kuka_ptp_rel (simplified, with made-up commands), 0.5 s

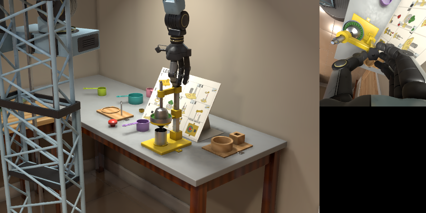R joints 67 41 22 128 136 -16 168, 415 -366 304, 7 1 -100, 99 8 7, 31, tips 0 -26 176, 30 17 177, 0 28 179, -30 17 177. Torso joints 772. Base. Camera -1373 -1223 851, 84 44 -32, 47 -88 1

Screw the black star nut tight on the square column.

PTP_REL {A1 7.74, A2 2.90, A3 8.71, A4 -1.38, A5 -6.98, A6 -6.06, A7 -25.90}
GRIP(39.8)
SET_thumb({thumb_x 0.0, thumb_y -7.7, thumb_z 0.4})
SET_index({index_x 0.0, index_y 9.3, index_z 0.6})
SET_middle({middle_x 0.0, middle_y 6.6, middle_z -0.3})
SET_ring({ring_x 0.0, ring_y 8.8, ring_z 0.0})
